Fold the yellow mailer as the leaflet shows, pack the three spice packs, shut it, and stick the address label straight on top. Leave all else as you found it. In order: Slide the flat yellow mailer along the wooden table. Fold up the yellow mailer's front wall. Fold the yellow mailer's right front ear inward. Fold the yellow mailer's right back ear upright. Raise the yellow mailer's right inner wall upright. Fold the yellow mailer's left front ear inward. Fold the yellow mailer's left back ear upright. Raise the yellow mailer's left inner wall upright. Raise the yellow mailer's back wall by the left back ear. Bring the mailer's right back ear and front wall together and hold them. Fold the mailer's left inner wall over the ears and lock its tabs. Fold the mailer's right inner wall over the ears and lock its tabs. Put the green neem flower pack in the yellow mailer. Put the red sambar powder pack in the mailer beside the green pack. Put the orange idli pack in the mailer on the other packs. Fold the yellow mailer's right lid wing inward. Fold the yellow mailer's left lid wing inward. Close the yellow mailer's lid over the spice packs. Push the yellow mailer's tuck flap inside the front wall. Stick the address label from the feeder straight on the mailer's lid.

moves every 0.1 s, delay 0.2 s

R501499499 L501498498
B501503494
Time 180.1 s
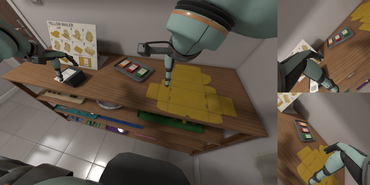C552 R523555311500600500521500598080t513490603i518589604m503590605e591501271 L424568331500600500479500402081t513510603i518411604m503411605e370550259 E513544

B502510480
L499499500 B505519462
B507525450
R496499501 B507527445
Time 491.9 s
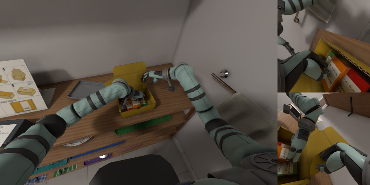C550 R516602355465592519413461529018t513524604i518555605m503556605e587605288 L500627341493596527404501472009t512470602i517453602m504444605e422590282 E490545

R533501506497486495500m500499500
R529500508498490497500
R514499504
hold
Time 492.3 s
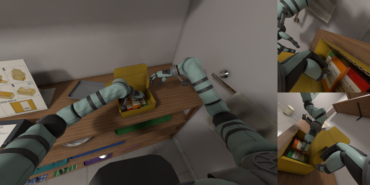C550 R528604355469595508406468511018t513524604i518555605m503555606e593597292 L500627341493596527404501472009t512470602i517453602m504444605e422590282 E490545

R499499500500499499500
R499499500
hold
hold
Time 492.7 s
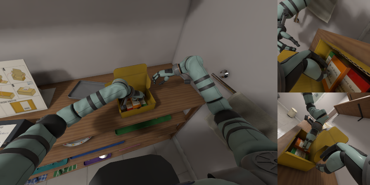C550 R530604356470595507405469508018t513524604i518555605m503555606e594595293 L500627341493596527404501472009t512471602i517453602m504444605e422590282 E490545

R497500493502503501500 L500484494t501500501i501495502m500503500
R495501487504506502500 L501463488t502493499i501499501m500505499
R494500484505507503500 L498452485501499498500t502484495i500508498m500507498e489485506
R493501483505506502500 L490455482501496496500t500505502i500497502m500499501e482489499
R493501483505506502500 L473470479502492490500i500494502e467503483
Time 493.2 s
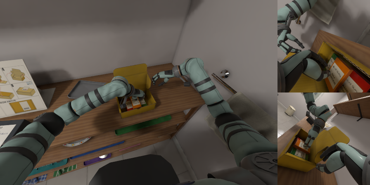C550 R529604353469594511406468511018t513524604i518555605m503555606e595598288 L501620338493596527404500472010t513471603i518448604m504447605e421587283 E490545

R493501483504506503500 L458485479503488485500e455518464
R492503484504506502500 L452494479504486483500
R494501490503504501500 L467497485503490489500
L488499494501496496500
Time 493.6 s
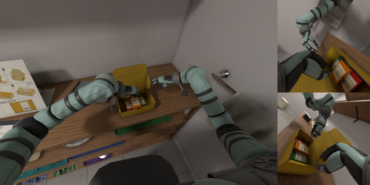C550 R526605346467592521409463518018t513524604i518555605m503555605e596605280 L490607330503595530409515461015t513474604i518446605m504446605e406589275 E490545

hold
hold
L501498499
hold
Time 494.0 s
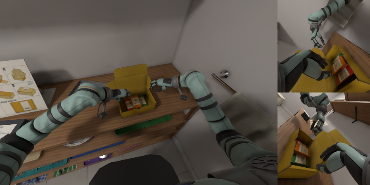C550 R525606345467591524410462521018t513524604i518555605m503555605e596607277 L483606327510594533415525454017t513475605i518446605m504446606e400593266 E490545

hold
hold
hold
R500499496501501501500 L492498496501497497500
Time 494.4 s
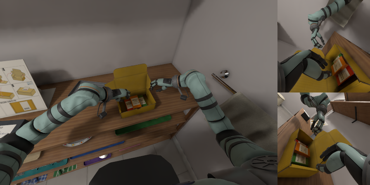C550 R525606344467591524410462520018t513524604i518555605m503555605e596607277 L483606327510594533415525454017t513475605i518446605m504446606e400593266 E490545

R499499493502503501500 L482498492501494493500
R495500488503505502500 L468498485502491488500
R494501486504505502500 L460497481504488486500
R496500490503503501500 L472498486503492491500
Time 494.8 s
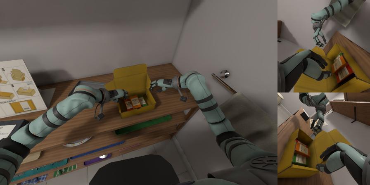C550 R525606343466590526411460522018t513524604i518555605m503555605e595609274 L479606325513593534419530450017t513475605i518446605m504446606e396595261 E490545

R498499496 L491499495501497497500
L500500501
hold
hold
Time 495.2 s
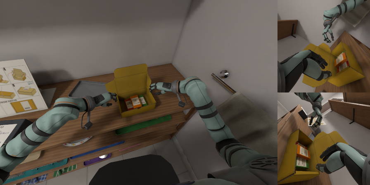C550 R524606340466589531413458525018t513524604i518555605m503555605e595612271 L469605321521589540430542443017t513475605i518445605m504446606e390598247 E490545

hold
R500498497
R500498497
hold
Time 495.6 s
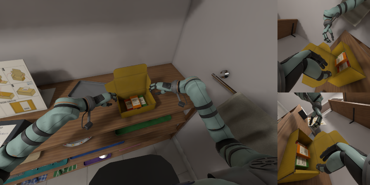C550 R524607340466589531413458525018t513524604i518555605m503555605e595612270 L469605321521589540430542443017t513475605i518445605m504446606e389598246 E490545

hold
R491501498501494496500t500498500i500501500m500501500 L495492508495504501500
R481503496502488491500 L488484517491507503500
R477503496502486489500 L485481521490508503500e491463528
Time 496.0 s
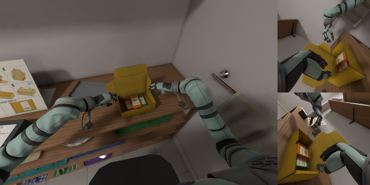C550 R524607340466589531413458525018t513524604i518555605m503555605e595612270 L469605321521589540430542443017t513475605i518445605m504446606e389598246 E490545

R477503496502485489500i500501500 L485480521490508503500e496468526
R478503496502485489500 L486480520490508504500
R479503495502486489500e485490525 L487480520490508504500
R479502495502486489500 L487480520490507503500
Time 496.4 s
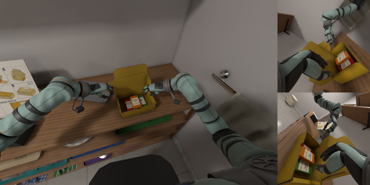C550 R515609338474592528404472505021t513522604i518556605m503556606e592608280 L463599329521595524422530446017t513475605i518445605m504446606e385583258 E490545

R478503495502486490500 L487480520490507503500
R477506497502486490500 L487482521490508503500
R478511499501486490500 L489486523491507503500
R483521505501490493500 L494497524494505503500
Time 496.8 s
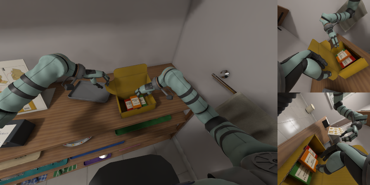C550 R505611336484595526402488483021t513522604i518556605m503556606e586602291 L457591338517598506414518452017t513475605i518445605m504446606e388571269 E490545

R488529510501495496500 L500510523
R494525507 L502522512499500501500
R499517501e492510493 L501529500
R501513498 L500532494501500500500
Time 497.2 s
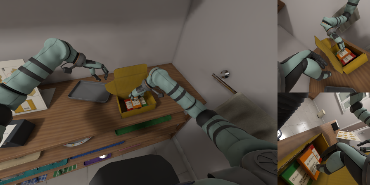C550 R498621339491596526405500468021t513522604i518556605m503556606e577601295 L453590348514599495410511458017t513475605i518445605m504446606e396566278 E490545

R500511498 L499529494
R500508499 L500517496
R502508500 L501506499
Ri501504501 L501501501
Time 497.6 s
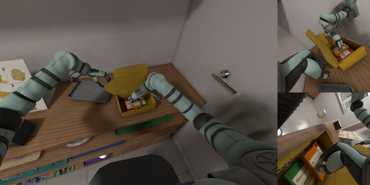C550 R497627339490596526405499468020t513522604i517554605m503556606e575604293 L453603348514599495410511458017t513475605i518445605m504446606e397574277 E490545

hold
Ri502505502
Rt501500501
L500498501
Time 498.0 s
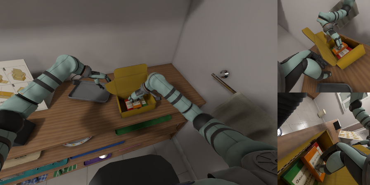C550 R497627340490596526405499468020t512522604i517554604m503556606e575605293 L453605348514599495410511458017t513475605i518445605m504446606e397575277 E490545

Ri502505502 L500498502
Ri503506502 L501499501
hold
Ri503507502
R502508500
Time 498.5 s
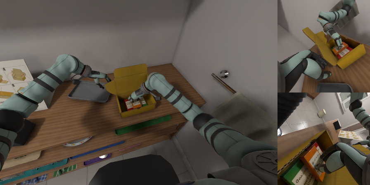C550 R497627340490596526405499468019t513523605i517554605m503556606e575604294 L453605349514599495410511458017t513475605i518445605m504446606e398575277 E490545

L502499492501498499500
Rt499499500i502508502 L504499479502495498500
L507499472504492497500
Ri502508502 L510500474505491495500
L513500479505490495500
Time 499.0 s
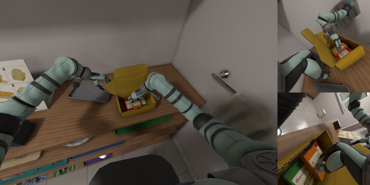C550 R497626340490596526405499468019t514523605i518555605m503556606e575604293 L454605344516599497412513455017t513475605i518445605m504446606e394576273 E490545

Rt499499499i502509502 L516499484506490496500
L518498489507491497500
Rt500499500 L519496493507491498500
Rt501500500i502510502 L519495496507490499500
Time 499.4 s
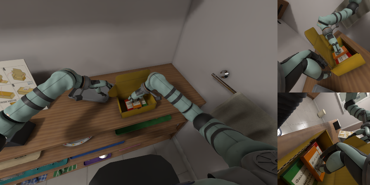C550 R497626340490596526405499468020t513522605i518554605m503556606e575604294 L460606336521597509421522443016t513475605i517447605m504446606e388581263 E490545

Ri502511503 L519495499507489500500i501497501
Rt500501500 L518495502506489499500
Ri502513503 L518494505505489499500i501497501m500497500
Ri502516503 L516495505504492499500m500495501
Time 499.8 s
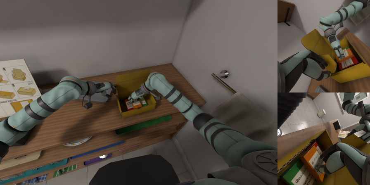C550 R497626340490596526405499468020t513522604i518553605m503556606e576604294 L467604334520595523431530434015t513475605i517447605m503448605e389586261 E490545

Ri502519503 L510497503502496500500i500499500m501493501
Ri502521503 Li500501500m501493501
Ri502521502
Ri502521502 L500500501500501501500
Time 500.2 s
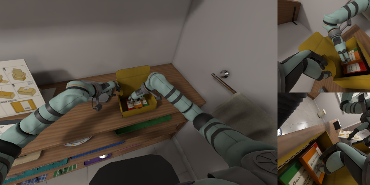C550 R497627340490596526405499468018t513522604i518550604m503556606e575604294 L471603336520593530441536428017t513476605i518444606m503447605e393591262 E490545

Ri502522502
hold
Ri502522503 L504499505501498501500
L512499511503494500500
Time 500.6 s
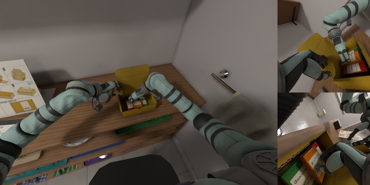C550 R497627340490596526405499468019t512523604i518553604m503556606e575604294 L471603336520593531441536428018t513476605i518445606m504444605e393591262 E490545

L515498514504491499500m500499500
L511498514504490499500
L507499514503489499500
Ri503519501 L504499515503489499500m500498501
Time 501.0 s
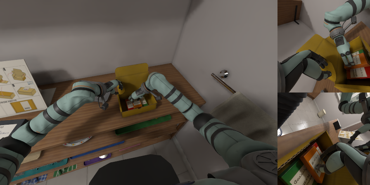C550 R497626340490596526405499468021t512523604i517556606m503556606e575604294 L475602340518592536447540425018t513476605i518446606m504445605e399595265 E490545

L503499517504490500500
Ri503517501 L501500519504490500500
L501500515503492500500
L500500507502496500500
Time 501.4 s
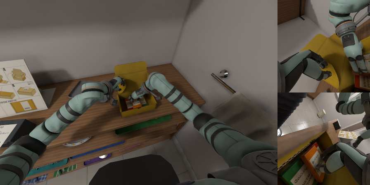C550 R497626340489596526405498468021t512523604i517558606m503556606e575604294 L477602346513589543460544420017t513476605i518446606m504446605e407600267 E490545

Ri504515500
hold
Ri504513501 L497499495499504500500m499498501
L495498486496510501500
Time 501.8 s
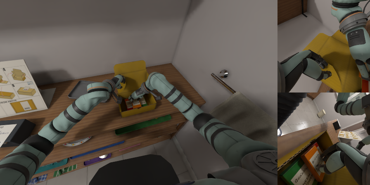C550 R497626340489596526405498468022t512523604i517559606m503556606e575604294 L477602350510588547466547418018t513476605i518446606m504445605e411601268 E490545

Ri503512502 L492499480494515501500m499499501
Ri503511502 L490500479493517502500
L488501481493517502500m500501500
Ri503510502 L486502484493517502500
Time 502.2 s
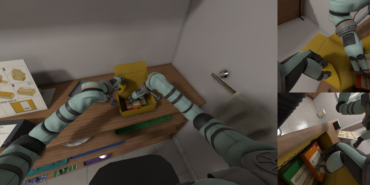C550 R497626340489596526405498468022t512523604i518560605m503556606e575604294 L476602345514590541455543421018t513476605i518446606m503444606e404598267 E490545

L479503485494516502500
Ri503510502 L469502486495514502500
Ri502509501 L471500490496510501500
L484499496m500501499
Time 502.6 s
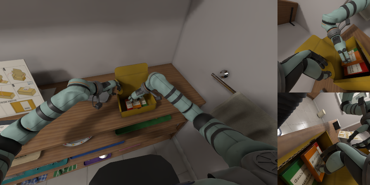C550 R497626340489596526405498468022t512523604i518559606m503556606e575604294 L470603337519594528435534432018t513476605i518446606m503445606e392588263 E490545

Ri502508501
hold
Ri502508502
hold
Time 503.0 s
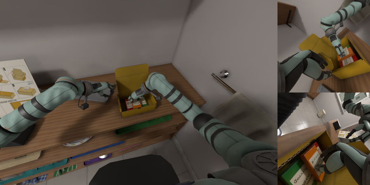C550 R497626340489596526405498468022t512523604i518558605m503556606e575604294 L462604334521595524429531437017t513476605i518446606m503446605e386583260 E490545

Ri502507502
R502494496t500494500i502513501m500506500 L503499494t500497499i499503499
R504467490t500488500i502521499m500512499 L507499484t500492498i499506498m500502499
R505446486500505500500t500484500i500517498m500516500 L510498477t500497499i500503499m501500500
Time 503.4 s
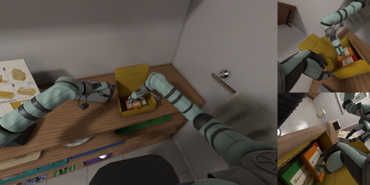C550 R497626340490596526405499468022t512523604i518559606m503556606e575604294 L463604334521595523429531436017t513476605i518446606m503446605e385583259 E490545

R507446485499514501500t500482500i499511498m500518500e513480512 L513499474501501501500t500494498i500504499m501502499
R507456488498521502500t500481500i498509499m500518500e511486507 L517500477502502501500t501490497i500506498m500503499
R506468492497525503500t501482499i499508500m500517500e509489505 L521503482503502502500t501487495i499508497m500505498
R506476495497527503500i499507500e507491503 L523505487504502502500t501490497
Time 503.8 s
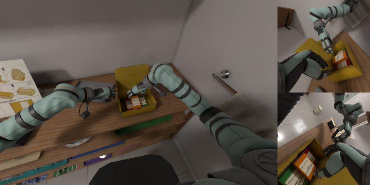C550 R500606334493596526402498482061t512504605i519580605m503575606e581597298 L468604324520595524429531437007t513469603i518451604m504447604e385584256 E490545

R506479497497528503500i500504500e505491504 L524506490504503502500t499510503i500493502m500498501
R505479496497527503500e503489507 L525506491504503503500m500497502
R506479496498527503500e502486509 L526505491505503503500
R506478496498528503500e501483511 L526505491506503502500
